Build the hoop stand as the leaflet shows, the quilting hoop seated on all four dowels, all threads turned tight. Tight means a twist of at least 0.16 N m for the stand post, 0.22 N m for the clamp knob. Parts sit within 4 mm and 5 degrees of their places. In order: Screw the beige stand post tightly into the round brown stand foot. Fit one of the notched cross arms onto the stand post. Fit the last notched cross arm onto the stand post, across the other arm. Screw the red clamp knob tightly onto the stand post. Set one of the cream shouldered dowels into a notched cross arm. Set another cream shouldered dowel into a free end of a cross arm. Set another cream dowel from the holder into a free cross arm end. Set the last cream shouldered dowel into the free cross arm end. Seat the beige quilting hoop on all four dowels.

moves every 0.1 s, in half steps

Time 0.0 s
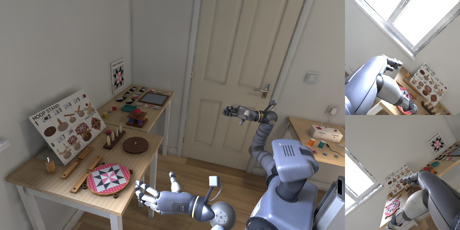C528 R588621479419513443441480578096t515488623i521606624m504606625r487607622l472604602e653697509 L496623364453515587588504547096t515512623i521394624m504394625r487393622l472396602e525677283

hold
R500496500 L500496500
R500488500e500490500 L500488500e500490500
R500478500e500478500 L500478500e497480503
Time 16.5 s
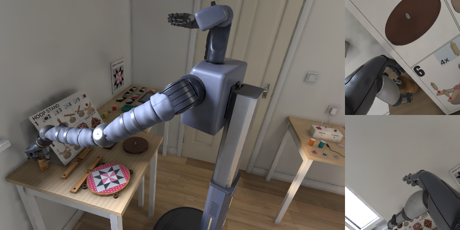C528 R506517548423513437436480574096t515488623i521606624m504606625r487607622l472604602e569593583 L348686446500600500597500475052t515487624i523420625m506419625r490460566l479461560e443617411

hold
Lt500495500i500504500m500504500
Lt500494500i500505500m500505500
Li500505500m500505500
Lt500496500i500505500m500505500
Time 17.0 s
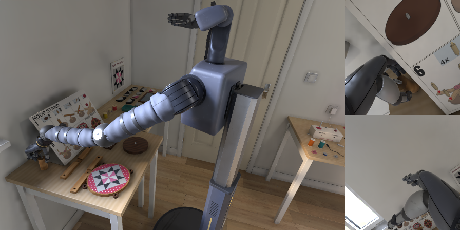C528 R506517548423513437436480574096t515488623i521606624m504606625r487607622l472604602e569593583 L348686446500600500597500475042t515482625i523424625m506424625r490460566l479461560e443617411

Lt500496500i500505500m500505500
Lt500496500i500505500m501505500
Lt500496500i500505500m501505500
Lt500495500i500505500m500505500
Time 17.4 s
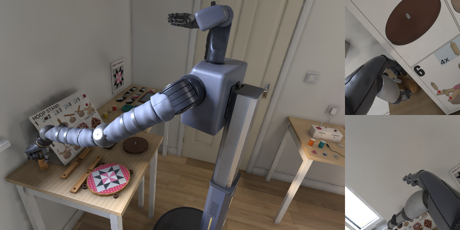C528 R507517548423513437436480574096t515488623i521606624m504606625r487607622l472604602e569593583 L348685446500600500597500475032t515478625i523430625m507430625r490460566l479461560e443617411

Lt500495500i500505500m500505500
Lt500500499i500505500m500501500
Lt500495499i500501500m500502499
Lt501486497i500504499m500505498r500500498l500500498
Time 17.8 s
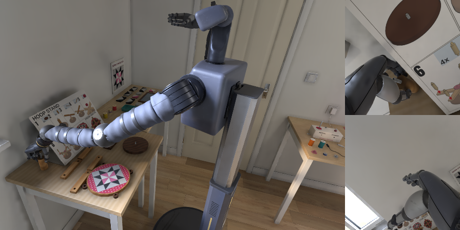C528 R506517548423513437436480574096t515488623i521606624m504606625r487607622l472604602e569593583 L348685446500600500597500475029t515478624i524434626m507432626r490460566l479461560e443617411

Lt502479495i499506498m499508497r500500497
Lt502481495i499508498m499509497r500500497l501500497
Li499509497m499510496r500500497
Lt501482495r500500497l501499498
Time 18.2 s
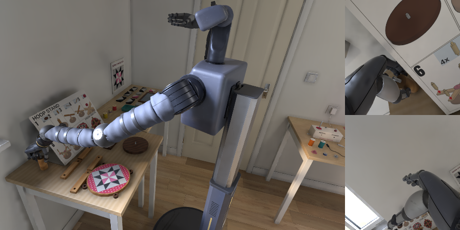C528 R506517548423513437436480574096t515488623i521606624m504606625r487607622l472604602e569593583 L348686446500600500597500475026t515474624i524434626m506432625r490460563l479460557e443617411

Lr500500497l501500498
Lm500510497r500500497l500500498
hold
Lr500499497l500500498
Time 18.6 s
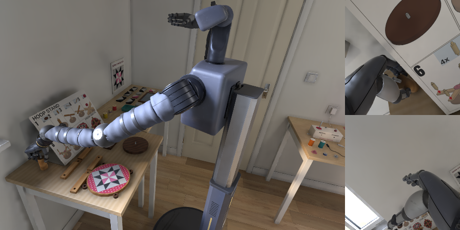C528 R506517548423513437436480574096t515488623i521606624m504606625r487607622l472604602e569593583 L348686446500600500597500475026t515475624i524434625m506433625r490460559l479460554e443617411

Rt517509502i501507497m500503500r500501500
Rt548539497i502520490m500516497r499508497l499502499 Ll500499498
Rt559569479i504529482m500529491r498521491l496506496
Rt536587459i505530476m500537482r497525486l492512490 Lr499499499l500499499
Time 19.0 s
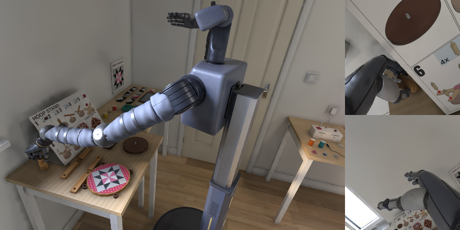C528 R506517548423513437436480574093t551510624i522618619m504617624r487612620l471606602e569593583 L348686446500600500597500475026t515475624i524434625m506433625r490459557l478460552e443617411

Rt497578456m501529481r496526482l491514488 L502500499
Rt481548471l492513487
Rt481521489m500506493r498509491 Lr500498499l500499499
Rt488507498r499504495
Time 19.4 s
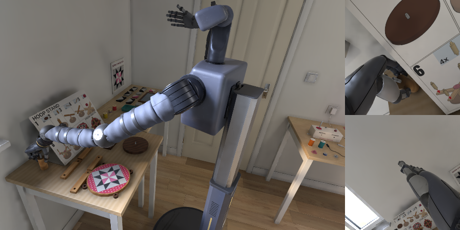C528 R507517548423513437436480574031t562600576i526640601m505652603r483642600l461621588e569593583 L348686446500600500597500475026t515475624i524434625m506433625r490458556l478459552e443618411

R500504500502498499500t494504499l499502497 L499496498
R500522500513492499500 L499472498
R499542503524486496500 L498444501
R499552503533484495500t501500500 L498416501500504500500
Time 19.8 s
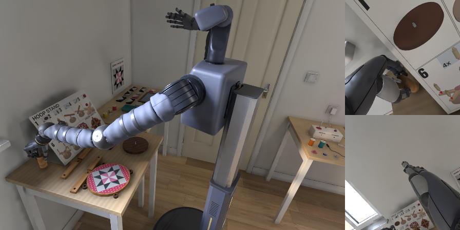C528 R506522548427520435432475569028t556604575i527640601m504653602r482645597l460621588e569597581 L348680446500600500597500475026t515475624i524434625m506433625r490457556l478458551e444618408

R501556502535482496500 L503402501500506500500t501480494i498509497
R501556502535482496500 L502394499500508500500t501479494i498510497m500511496
R498556501534482494500t499500500 L503392501502510499500
R498556501534482494500t498501500 L512392508502512499500
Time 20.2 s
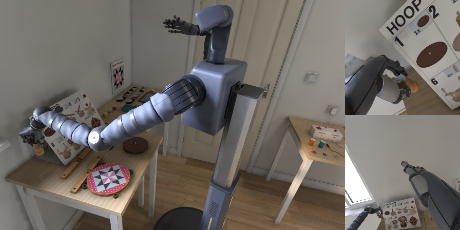C528 R507533548435537434424463553029t558603575i527640601m504653602r482645597l460621588e570605578 L348661446500600500596500470026t515475624i524434625m506433625r490457556l478458551e442615401

R498558501534482494500i500503496e494526487 L531402515500512500500
R497562499534482494500t500501500 L556428528500512500500
R494568496534482494500t500500499 L579456542499512498500e513512470
R491580493534482494500t501500500 L591480550499512498500
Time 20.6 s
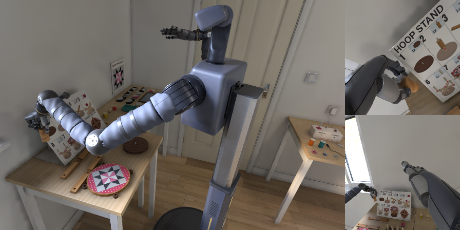C528 R506547549446556437416456532028t556604574i526640601m504653602r482645597l460621588e569611575 L356643451499600500593501462026t515475624i524434625m506433625r490457556l478458551e443615395

R487592490533482495500t499500500 L595494553499510498500
R483600486529486496500t499500500 L597502554501510497500
R478604484524488496500e510564452 L597502554502510499500
R476606480521490498500t498501500e511566445 L597502552502510499500
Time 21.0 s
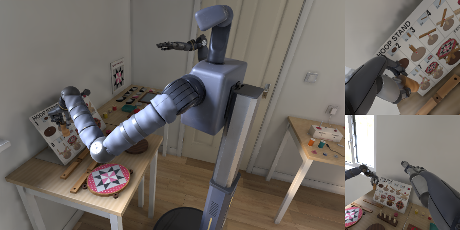C528 R503570546456572447412454510029t557603574i526640601m504653602r482645597l460621588e571622567 L379641463499600500589501454026t515475624i524434625m506433625r490457556l478458551e448620392

R475606478519490498500t499501500e516562443 L597502552499510498500
R475606478518490496500t498501500e523556442 L597502552499510498500
R474606481518490496500t501500500e525548441 L597500554500510500500
R474606481518492496500t500499500e527544442 L597500552500510500500
